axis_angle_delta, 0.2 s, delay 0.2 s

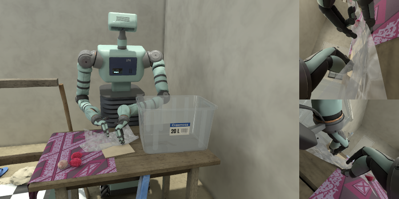R 472 -139 637, 55 28 -79, 79 13 60, 11, tips 13 22 105, 13 54 105, 5 37 63. L 531 -65 622, 54 15 -83, -73 57 -38, 0, tips 12 -36 104, 18 -41 105, 3 -40 105. Camera 1529 -192 1109, -93 26 -24, 26 97 2

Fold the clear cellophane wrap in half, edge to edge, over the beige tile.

right position: -0.2 0.0 0.1; gripper: 0.0; thumb: 0.0 0.8 0.0; index: 0.1 -0.9 0.0; middle: 0.0 0.0 0.0
left position: 0.0 0.0 0.0; thumb: 0.2 -0.9 -0.4; index: -0.1 0.8 -0.3; middle: 0.0 0.3 -0.1
